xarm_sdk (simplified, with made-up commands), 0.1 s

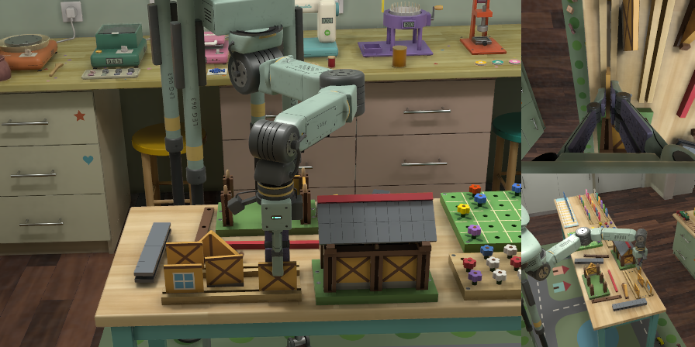R 834 -203 72, 0 0 -100, -93 37 0, 5. Base. Camera 2012 -675 831, -85 32 -41, 37 93 -3
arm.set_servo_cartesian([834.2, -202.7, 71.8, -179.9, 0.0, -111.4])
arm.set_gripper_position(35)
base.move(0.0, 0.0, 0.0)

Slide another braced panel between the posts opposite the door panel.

arm.set_servo_cartesian([834.2, -202.7, 81.8, -179.9, -0.1, -111.4])
arm.set_gripper_position(0)
